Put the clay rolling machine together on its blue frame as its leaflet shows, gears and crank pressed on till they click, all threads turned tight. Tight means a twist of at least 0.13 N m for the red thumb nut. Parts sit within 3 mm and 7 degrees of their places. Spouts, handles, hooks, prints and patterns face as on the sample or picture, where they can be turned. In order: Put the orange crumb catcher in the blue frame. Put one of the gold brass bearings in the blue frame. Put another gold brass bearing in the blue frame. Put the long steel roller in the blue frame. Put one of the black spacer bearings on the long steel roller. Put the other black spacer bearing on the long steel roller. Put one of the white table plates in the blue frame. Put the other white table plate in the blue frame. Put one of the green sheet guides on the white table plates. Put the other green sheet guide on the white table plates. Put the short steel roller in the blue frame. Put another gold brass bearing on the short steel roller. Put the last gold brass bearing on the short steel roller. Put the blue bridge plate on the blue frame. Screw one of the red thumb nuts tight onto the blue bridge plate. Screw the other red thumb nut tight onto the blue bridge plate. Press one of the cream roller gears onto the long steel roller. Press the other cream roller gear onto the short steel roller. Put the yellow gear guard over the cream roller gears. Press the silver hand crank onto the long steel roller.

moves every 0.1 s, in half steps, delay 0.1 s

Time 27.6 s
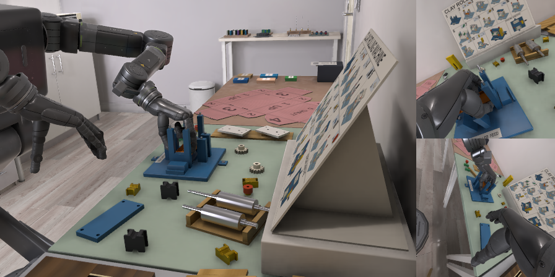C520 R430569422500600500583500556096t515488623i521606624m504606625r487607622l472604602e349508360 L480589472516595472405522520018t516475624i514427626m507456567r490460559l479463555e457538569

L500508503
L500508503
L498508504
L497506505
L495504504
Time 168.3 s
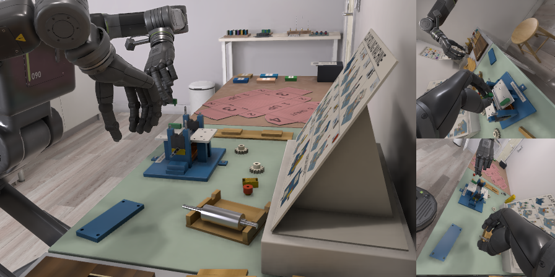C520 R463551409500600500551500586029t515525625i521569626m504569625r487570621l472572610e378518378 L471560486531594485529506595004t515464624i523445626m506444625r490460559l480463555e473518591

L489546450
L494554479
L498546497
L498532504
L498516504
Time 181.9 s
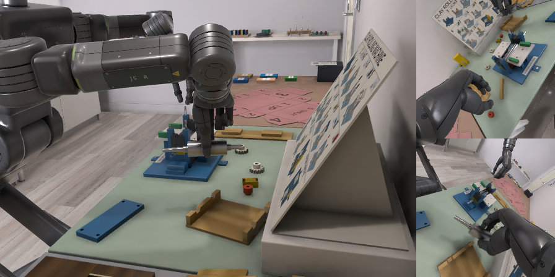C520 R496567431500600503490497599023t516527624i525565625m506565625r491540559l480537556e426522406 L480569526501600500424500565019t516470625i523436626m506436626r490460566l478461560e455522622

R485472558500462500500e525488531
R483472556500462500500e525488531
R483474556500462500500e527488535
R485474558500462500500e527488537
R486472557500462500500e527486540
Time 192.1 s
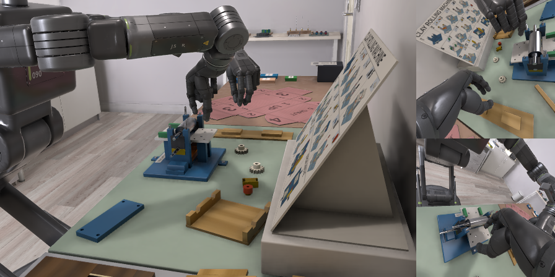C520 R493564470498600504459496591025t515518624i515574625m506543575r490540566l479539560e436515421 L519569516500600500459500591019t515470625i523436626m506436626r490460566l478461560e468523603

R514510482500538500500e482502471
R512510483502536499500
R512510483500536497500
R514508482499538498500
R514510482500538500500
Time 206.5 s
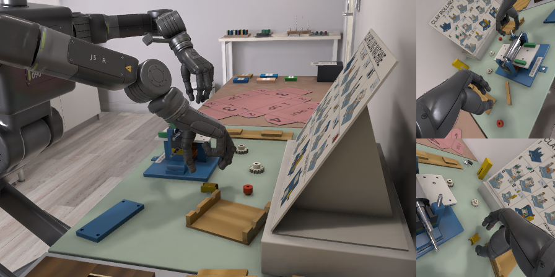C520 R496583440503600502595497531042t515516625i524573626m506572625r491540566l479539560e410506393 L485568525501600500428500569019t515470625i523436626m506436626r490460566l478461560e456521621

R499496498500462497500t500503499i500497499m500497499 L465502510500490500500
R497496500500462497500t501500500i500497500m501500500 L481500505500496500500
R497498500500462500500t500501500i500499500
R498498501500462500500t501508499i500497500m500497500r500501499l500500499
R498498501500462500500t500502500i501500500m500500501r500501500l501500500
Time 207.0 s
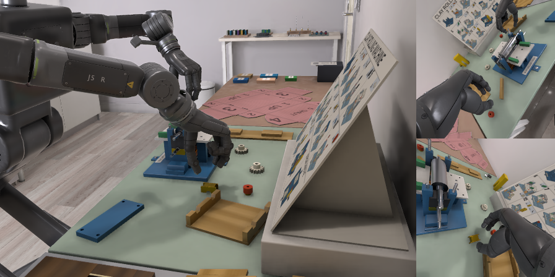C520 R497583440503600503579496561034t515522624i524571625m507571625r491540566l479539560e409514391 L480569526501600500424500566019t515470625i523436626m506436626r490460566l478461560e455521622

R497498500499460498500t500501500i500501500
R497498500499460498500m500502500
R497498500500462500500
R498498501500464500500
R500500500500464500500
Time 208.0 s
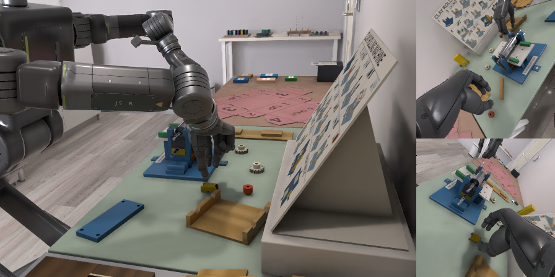C520 R496585440502600504529495596033t515523624i524571625m506571625r491541566l479539560e418525397 L480569526500600500425500566019t515470625i523436626m506436626r490460566l478461560e455521622

hold
hold
R498512501
R498526501
R497532500
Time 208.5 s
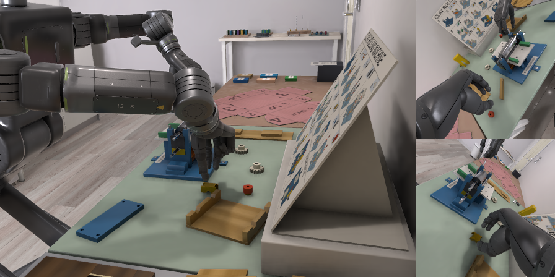C520 R497588440501600505529495596033t515523624i524571625m506571625r491541566l479539560e418527398 L480568526500600500425500566019t515470625i523436626m506436626r490460566l478461560e455521622

R497530500500498500500
R496528501
R497524500
R499512498
hold
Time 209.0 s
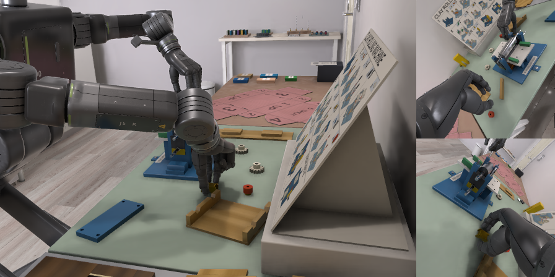C520 R496595440501600505528495596033t515523624i524571625m506571625r491541566l479539560e419531399 L480569526500600500425500566019t515470625i523436626m506436626r490460566l478461560e455521622

R498498501
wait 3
Rt500505500i500495500m500495500
hold
Ri500495500m500495500
Rt499504500i500495500m500495500
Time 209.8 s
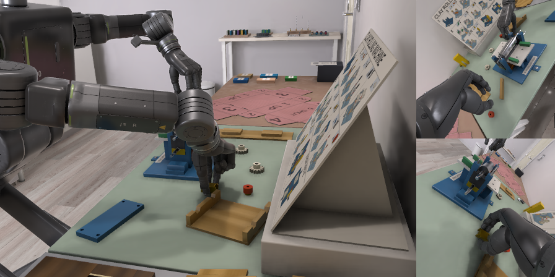C520 R496595440501600505528495596024t516527624i524567625m506566625r491541566l479539560e419531399 L480569526500600500425500566019t515470625i523436626m506436626r490460566l478461560e455521622

Ri500495500m500495500
Rt500504500i500495500m500495500
Rt500504500i500495500m500495500
Rt500499500m500499500
Rt501508497i499496498m500497498r499500499l500500499
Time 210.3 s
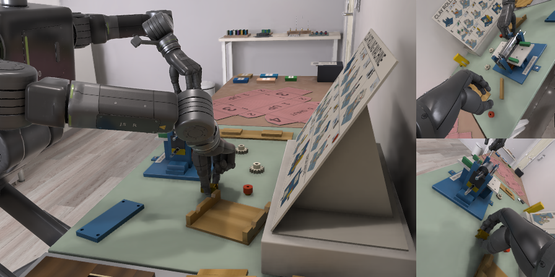C520 R496595440501600505528495596017t515529625i524561626m506561626r491541566l479539560e419531399 L480568526500600500425500566019t515470625i523436626m506436626r490460566l478461560e455521622

Rt502517494i499493497m499493496r499500497l500500498
Rt503524491i498491496m499490495l500500497
Rt502522493r500500497
Ri498489496r500500497l501500497
hold
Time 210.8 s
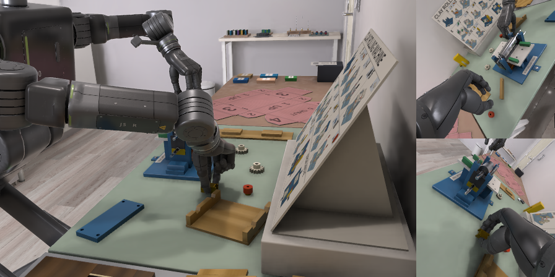C520 R496595440501600505528495596014t515532624i523561625m506561625r490540562l479539556e419531399 L480569526500600500425500566019t515470625i523436626m506436626r490460566l478461560e455521622

Rr500500497l501501498
Rr500501497l500500498
hold
Rl501498500
Rr500500499
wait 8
R498490501
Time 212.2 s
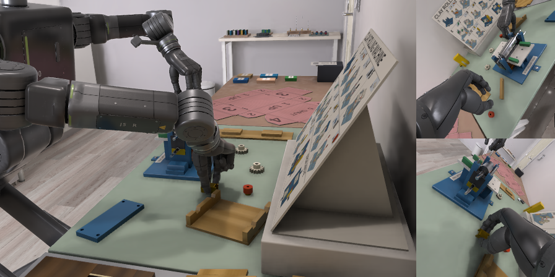C520 R496595440501600505528495596014t515532624i523561625m506561625r490541558l480538554e419531399 L480569526500600500425500566019t515470625i523436626m506436626r490460566l478461560e455521622

R498484501e502486499
R497474502
R495464504
R490452513
R483442524
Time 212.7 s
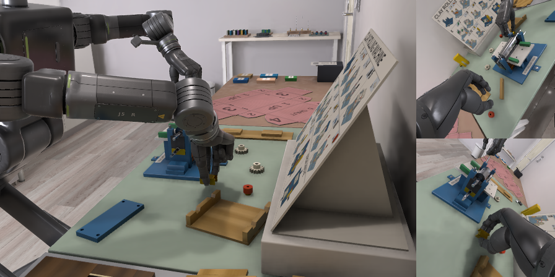C520 R496587441501600505528495596014t515532624i523561625m506561625r490541558l480538554e418526398 L480568526500600500425500566019t515470625i523436626m506436626r490460566l478461560e455521622

R479436532
R478434533e491460492
R475428540
R473424544
R471422543
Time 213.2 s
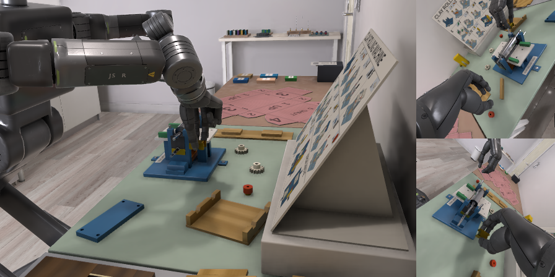C520 R489569451501600504528495596014t515532624i523561625m506561625r490541558l480538554e414516395 L480569526500600500425500566019t515470625i523436626m506436626r490460566l478461560e455521622

R472420545e494456499
R468424550e497454502
R466434554
R467476549500498500500
R472518542
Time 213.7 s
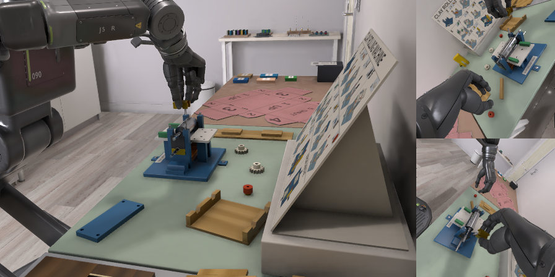C520 R481553465502600504527496596014t515532624i523561625m506561625r490541558l480538554e413507395 L480568526501600500425500566019t515470625i523436626m506436626r490460566l478461560e455521622

R483548524
R493554508
R497546500e503516500
R497530500 L497498500
R497514500
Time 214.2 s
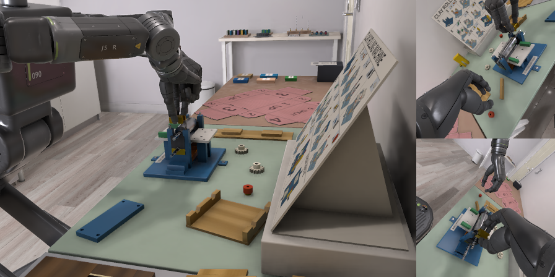C520 R479565468501600504527495596014t515532624i523561625m506561625r490541558l480538554e414511395 L480568526500600500425500566019t515470625i523436626m506436626r490460566l478461560e455521622

hold
hold
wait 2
R498500501498498501500
R498506501498496501500
R498508501
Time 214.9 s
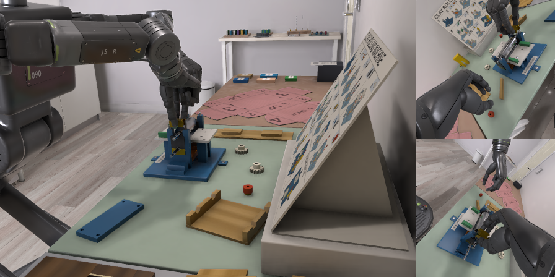C520 R479566468501600504526496596014t515532624i523561625m506561625r490541558l480538554e415512395 L480569526500600500425500566019t515470625i523436626m506436626r490460566l478461560e455521622

R498506501
R497506500
R497506500
hold
hold
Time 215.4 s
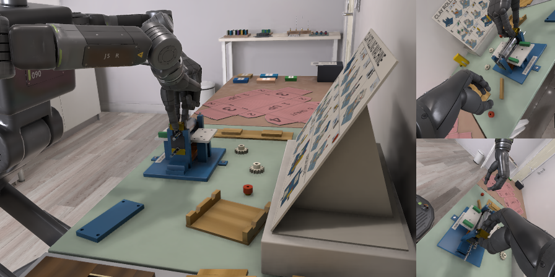C520 R479568468501600504526496597014t515532624i523561625m506561625r490541558l480538554e415513395 L480568526500600500425500566019t515470625i523436626m506436626r490460566l478461560e455521622

R499500498
R499498498
hold
R498498497
hold
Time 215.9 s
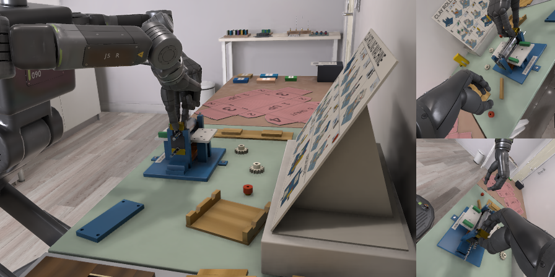C520 R479568468501600504525496597014t515532624i523561625m506561625r490541558l480538554e415513395 L480569527500600500425500566019t515470625i523436626m506436626r490460566l478461560e455521622

hold
R497498500
hold
R498498501
R500498503
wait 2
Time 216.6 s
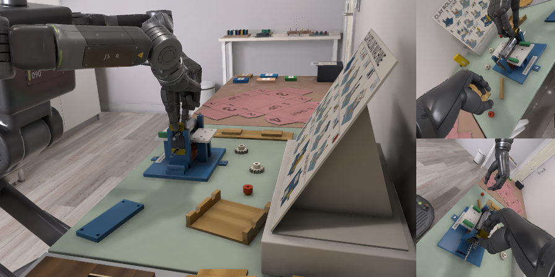C520 R479568468501600504526496597014t515532624i523561625m506561625r490541558l480538554e415513395 L480569526500600500425500566019t515470625i523436626m506436626r490460566l478461560e455521622

R498498501
R497500500
hold
hold
hold
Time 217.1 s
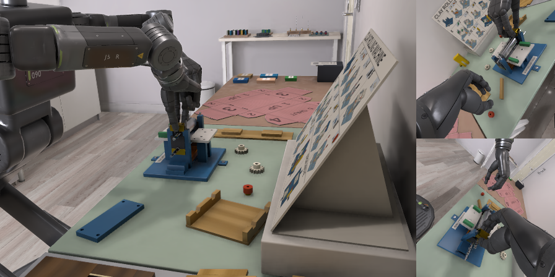C520 R479569468501600504525496597014t515532624i523561625m506561625r490541558l480538554e415513395 L480569526500600500425500566019t515470625i523436626m506436626r490460566l478461560e455521622

R497500500
hold
R498500497
hold
hold
Rt501516495i499492497m500493497l500500501
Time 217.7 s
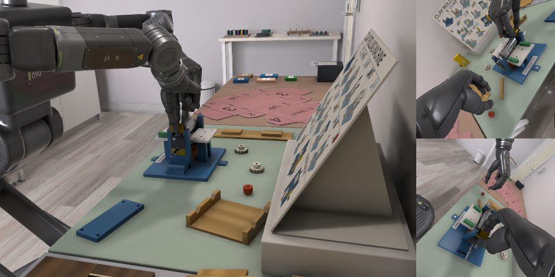C520 R479569468501600504525496597014t515532624i523561625m506561625r490541558l480538554e415513395 L480569527500600500425500566019t515470625i523436626m506436626r490460566l478461560e455521622

R497498500t500505499i500497499m500497499l500500501
Rt500499500i500501500m500501500l501500500
Rt500499500i500501500m500501500l501500500
Rt500499500i500502500m500502500
Rt500498500i500503500m500502500
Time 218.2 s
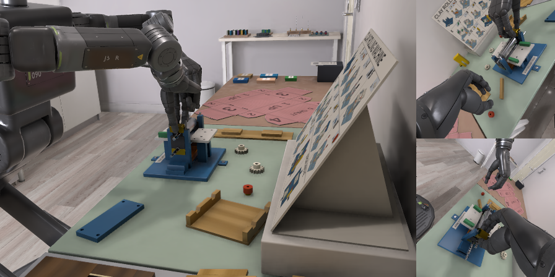C520 R479569468501600504526496597018t515529624i523562625m506563625r490541558l479538554e415513395 L480569526500600500425500566019t515470625i523436626m506436626r490460566l478461560e455521622

Rt500497500i500504500m500503500
hold
Rt500499500i500503501
Ri500503501
hold
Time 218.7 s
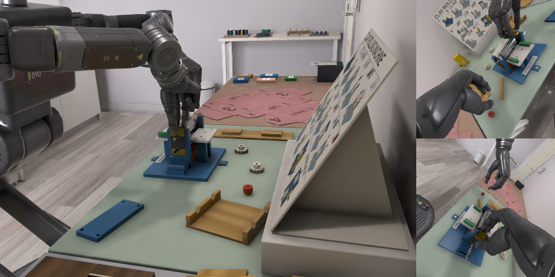C520 R479569468501600504526496597023t515527624i523565625m506566625r490541558l479538554e415513395 L480569526500600500425500566019t515470625i523436626m506436626r490460566l478461560e455521622

Ri500503500
hold
hold
hold
R498488501 L497486500
R498474501i500503501 L497474500
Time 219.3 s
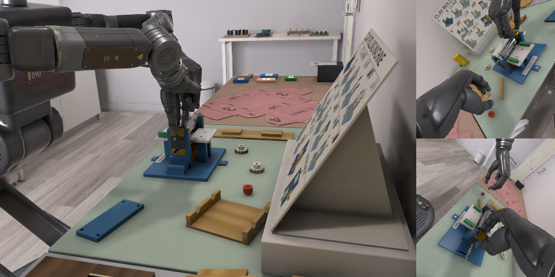C520 R479569468501600504525496597024t515527624i523566625m506566625r490541558l479538554e415513395 L480568526500600500425500566019t515470625i523436626m506436626r490460566l478461560e455521622

R498458501i500501501r500500502l500500501 L497460500
R497448500i500499500m500501500r500499504l500500503 L498448501
R499444498e500472503 L497442500e502474496
R499442498r500498503e499470506 L497446500e503474495
R497454500i501500500r500500502l500500501e501478504 L499458498e502480496
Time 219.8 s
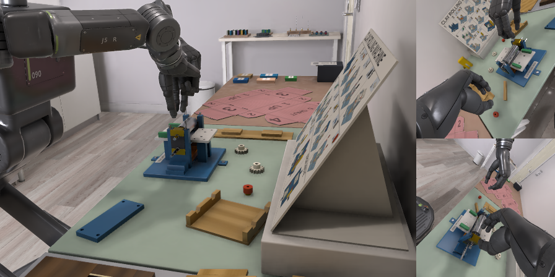C520 R479557468501600504525496597025t515527624i523567625m506566625r490540562l479538557e414507395 L480556526501600500425500566019t515470625i523436626m506436626r490460566l478461560e455515621

R498468501r500500502 L500470500
R497484500r500500502l500501501 L497484500
Rr500500502 L497494500
Rl500501501
Rr500501501
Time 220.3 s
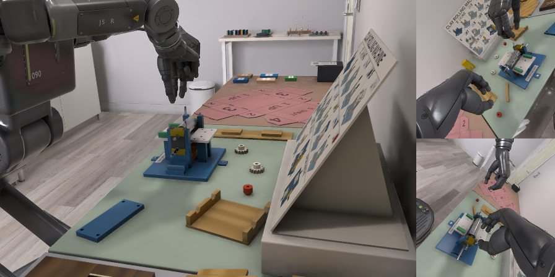C520 R479551468501600504525496597025t515527624i524567625m506567625r490540565l479539559e414505396 L480551526500600500425500566019t515470625i523436626m506436626r490460566l478461560e455513621

Rl500500501
hold
B500502497
R500498500 B500507487
B501515472
B502522457
B503528446
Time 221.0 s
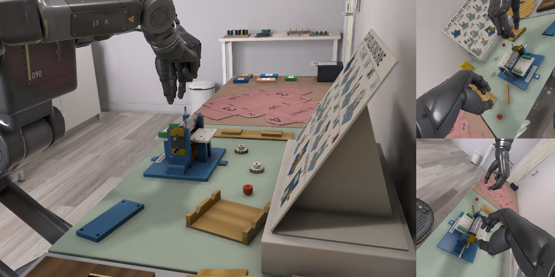C520 R477551465501600504531496595025t515527624i524567625m506567625r490540566l479539559e406505398 L482551523501600500429500570019t515470625i523436626m506436626r490460566l478461560e465513619

B503533438
B503536432
B504538428
B504537429
B504535432
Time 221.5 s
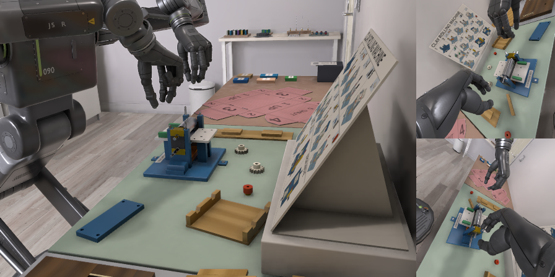C520 R470551457502600503554496584025t515527624i524567625m506567625r490540566l479539559e383505410 L488551513501600500448500586019t515470625i523436626m506436626r490460566l478461560e497513608

R497498500 B503531439
B502527448
B502521459
B501514474
B500506488
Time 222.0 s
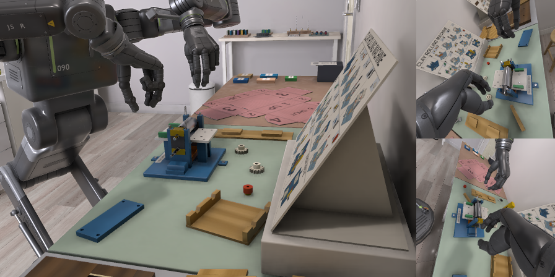C520 R462551452502600503569496572025t515527624i524567625m506567625r490540566l479539559e369505421 L492551502500600500466500594019t515470625i523436626m506436626r490460566l478461560e517513596

hold
hold
hold
hold
hold
